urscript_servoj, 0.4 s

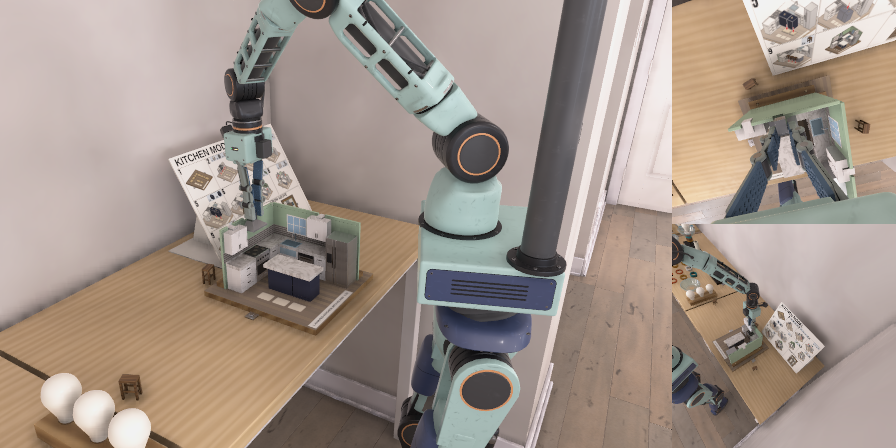R joints -14 41 -47 105 37 52 151, 474 -170 187, -2 1 -100, -36 -93 0, 17. Torso joints 454. Base. Camera 125 918 662, 13 -90 -41, -99 -15 1
servoj([-0.2447, 0.7086, -0.8116, 1.8341, 0.6380, 0.9108, 2.6379])
rq_move(224)
set_torso([0.454])
set_base([0.000, 0.000, 0.0000])

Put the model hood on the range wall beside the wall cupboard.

servoj([-0.2493, 0.7203, -0.8007, 1.8375, 0.6533, 0.8853, 2.6403])
rq_move(241)
set_base([0.000, 0.000, 0.0001])
